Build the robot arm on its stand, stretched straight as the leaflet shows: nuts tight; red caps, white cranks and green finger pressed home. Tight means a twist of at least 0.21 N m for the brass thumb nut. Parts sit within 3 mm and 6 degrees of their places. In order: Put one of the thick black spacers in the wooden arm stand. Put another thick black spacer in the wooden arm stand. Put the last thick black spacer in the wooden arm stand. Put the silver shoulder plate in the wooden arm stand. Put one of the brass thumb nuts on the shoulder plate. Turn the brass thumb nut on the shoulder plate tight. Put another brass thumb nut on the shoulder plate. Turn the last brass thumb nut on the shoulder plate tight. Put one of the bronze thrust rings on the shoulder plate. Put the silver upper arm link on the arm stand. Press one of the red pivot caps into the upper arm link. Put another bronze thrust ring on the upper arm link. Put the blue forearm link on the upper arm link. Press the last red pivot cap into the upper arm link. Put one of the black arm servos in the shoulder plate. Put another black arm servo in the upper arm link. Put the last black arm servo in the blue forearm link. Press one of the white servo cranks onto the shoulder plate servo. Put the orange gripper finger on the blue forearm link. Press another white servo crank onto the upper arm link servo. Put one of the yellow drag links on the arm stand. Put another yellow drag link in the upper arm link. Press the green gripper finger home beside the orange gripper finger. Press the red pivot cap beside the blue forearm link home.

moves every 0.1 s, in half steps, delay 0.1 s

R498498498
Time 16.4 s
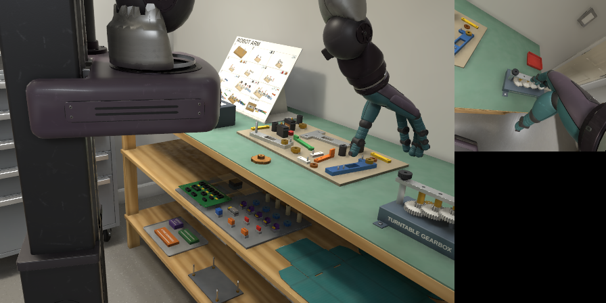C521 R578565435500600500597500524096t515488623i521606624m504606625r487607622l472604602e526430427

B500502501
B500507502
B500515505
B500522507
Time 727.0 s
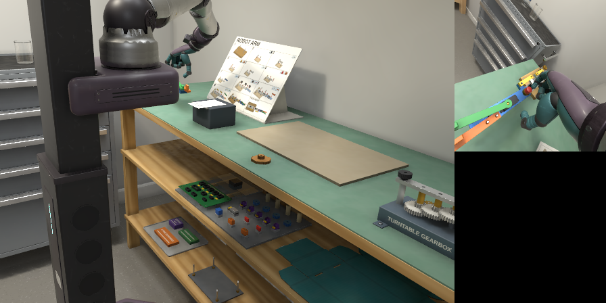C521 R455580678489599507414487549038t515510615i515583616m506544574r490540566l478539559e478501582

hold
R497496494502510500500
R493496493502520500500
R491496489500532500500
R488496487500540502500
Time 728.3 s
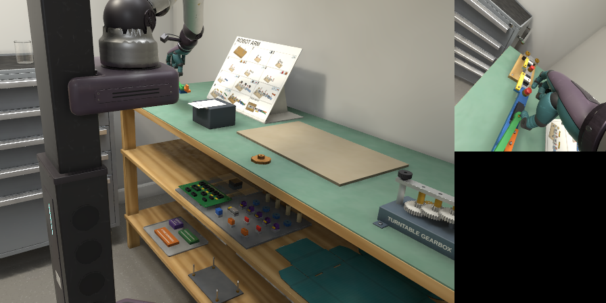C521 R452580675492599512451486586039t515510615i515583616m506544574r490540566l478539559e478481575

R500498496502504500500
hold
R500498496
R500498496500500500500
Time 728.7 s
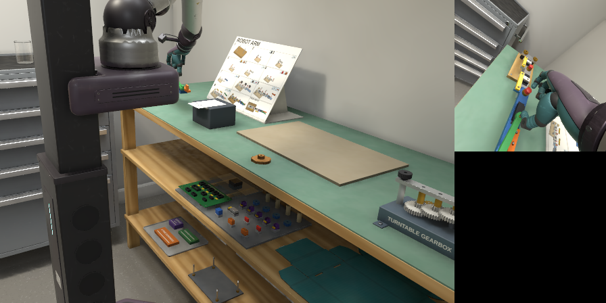C521 R452580675493599512453486587039t515510615i515583616m506544574r490540566l478539559e478480575

R500502496
R500508496
R500512496
R500514498
R500512498
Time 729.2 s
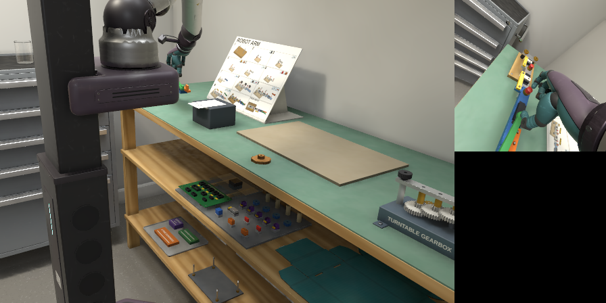C521 R452581675493599512453486587039t515510615i515583616m506544574r490540566l478539559e478481575

R500512498
R502510498500496500500
R502508498500490500500
R504506500500484500500t499501500i500501500
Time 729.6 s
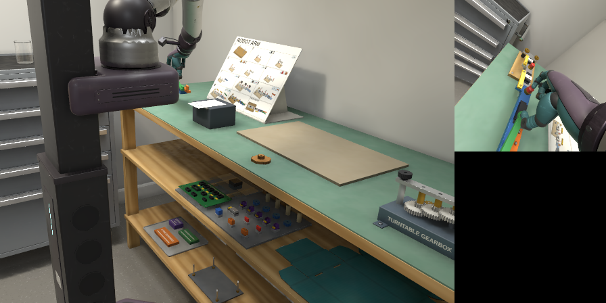C521 R452583675493599512453486587039t516509615i515583616m506544574r490540566l478539559e478483576

R504504500500482500500t499501499
R504504500500484500500
R502504498
R500504496500494500500t499500500e495508507
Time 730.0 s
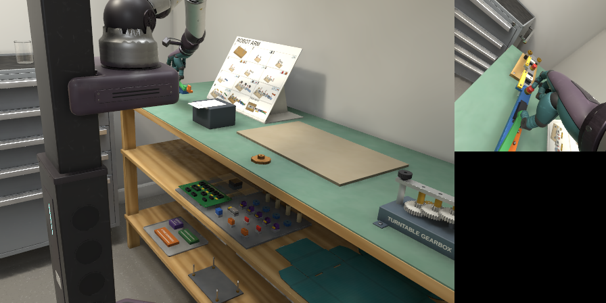C521 R453583675492599512446485583038t516510614i515584615m506544574r490540566l478539559e480485576

hold
hold
hold
hold
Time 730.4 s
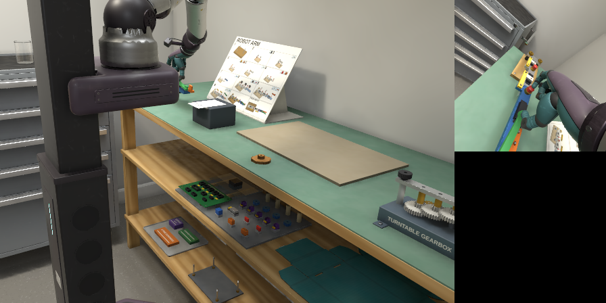C521 R453583676491599512444485582038t515510614i515584615m506544574r490540566l478539559e480486576

hold
R498504496500498500500t499499501
hold
hold
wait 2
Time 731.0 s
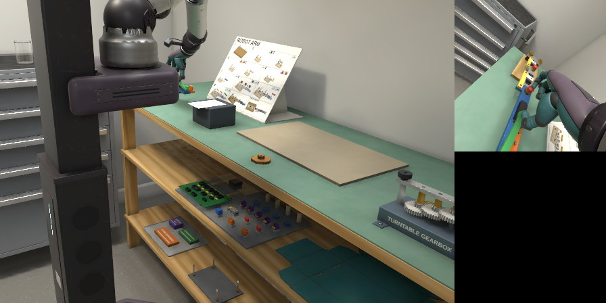C521 R453583676491599512444485581038t515510615i515584615m506544574r490540566l478539559e480486576

R498500496
R498498496
R498494496
R498490496i500500501
R500482496500498500500
R500478496i500499500
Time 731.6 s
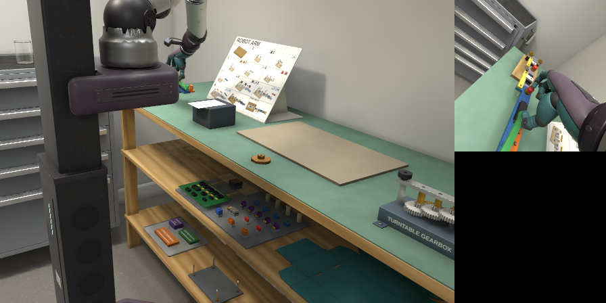C521 R453583676491599512443485581039t514510615i515584616m506544574r490540566l478539559e480485576

R500480496t501500500i500500499
hold
hold
hold
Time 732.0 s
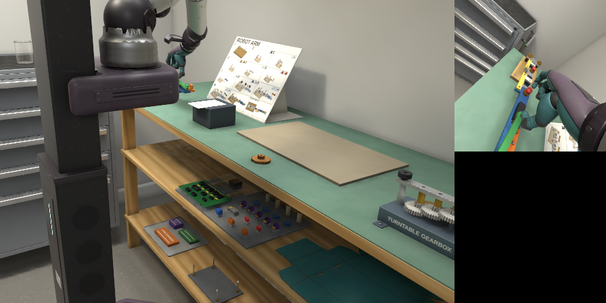C521 R453580675491599511443485581039t515510615i515584616m506544574r490540566l478539559e479484576

hold
R500466498498500496500t501495507i500509510
R496434496493500495500t500482509i500519509
R478402484491500493500t497480506
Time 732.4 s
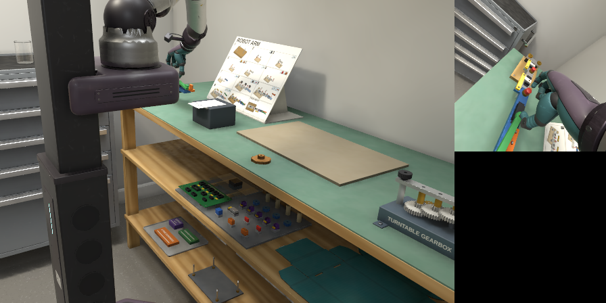C521 R453578675492599511443486581046t516506619i515591623m506544574r490540566l478539559e479483576

R456392471489500491500t500487501i501510499
R430400452489500491500t500494499
R415416442491500491500
R414436440491500493500i500501500
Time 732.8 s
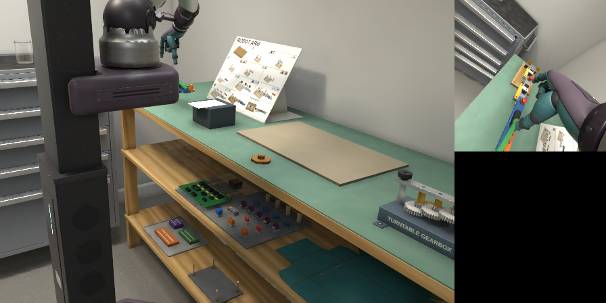C521 R446562671496600505442494581071t515489623i515605624m506544574r490540566l478539559e470470572

R427452448491500493500
R452472465
R474486481496500496500
R491494491
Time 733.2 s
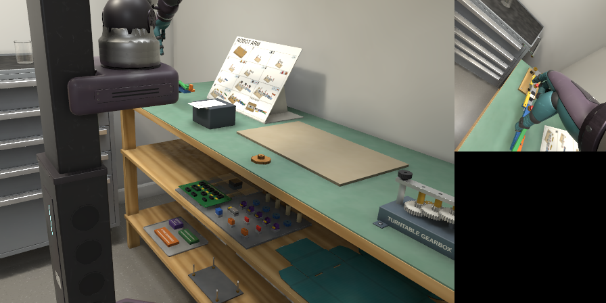C521 R435555663499600501442499582072t515488623i515606624m506544574r490540566l478539559e460459566

hold
hold
hold
hold
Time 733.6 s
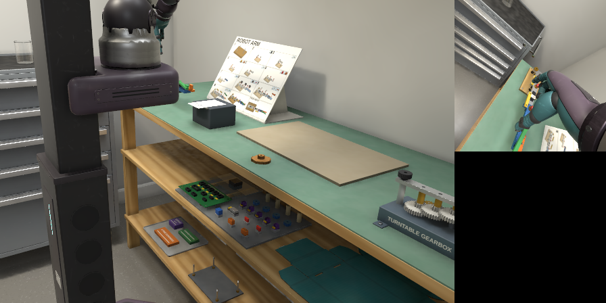C521 R434554663500600500442500582072t515488623i515606624m506544574r490540566l478539559e459458566

hold
hold
hold
hold
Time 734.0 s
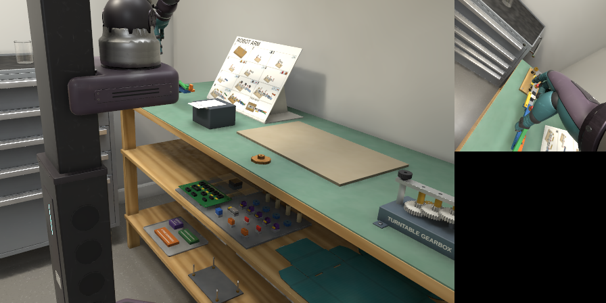C521 R434554663500600500442500582072t515488623i515606624m506544574r490540566l478539559e459458566

hold
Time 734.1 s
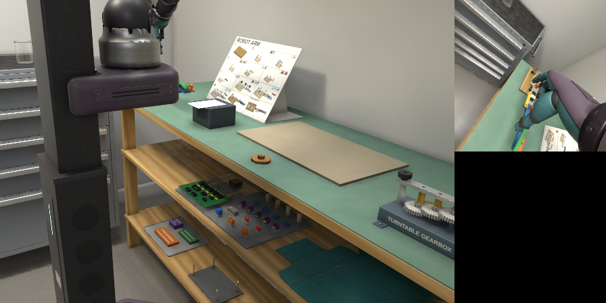C521 R434554663500600500442500582072t515488623i515606624m506544574r490540566l478539559e459458566

hold
hold
hold
hold
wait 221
done
